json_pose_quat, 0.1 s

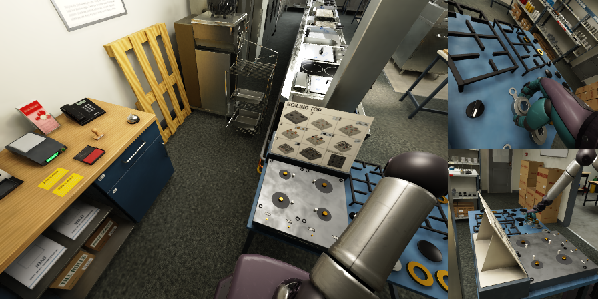R 501 -391 82, 0 0 -100, 50 -87 0, 37, tips 15 20 124, 25 71 125, 6 73 125, -10 41 59, -21 40 53. Base. Camera 16 180 886, 62 23 -75, 35 -94 0
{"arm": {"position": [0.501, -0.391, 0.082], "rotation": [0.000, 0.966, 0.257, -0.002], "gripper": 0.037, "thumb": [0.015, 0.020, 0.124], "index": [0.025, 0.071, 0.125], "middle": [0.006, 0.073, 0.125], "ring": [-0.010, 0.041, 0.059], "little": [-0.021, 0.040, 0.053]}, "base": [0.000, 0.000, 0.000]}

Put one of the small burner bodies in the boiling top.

{"arm": {"position": [0.500, -0.373, 0.107], "rotation": [0.000, 0.933, 0.361, -0.002], "gripper": 0.022, "thumb": [0.017, 0.045, 0.118], "index": [0.023, 0.059, 0.123], "middle": [0.006, 0.061, 0.121], "ring": [-0.010, 0.041, 0.057], "little": [-0.021, 0.041, 0.052]}}
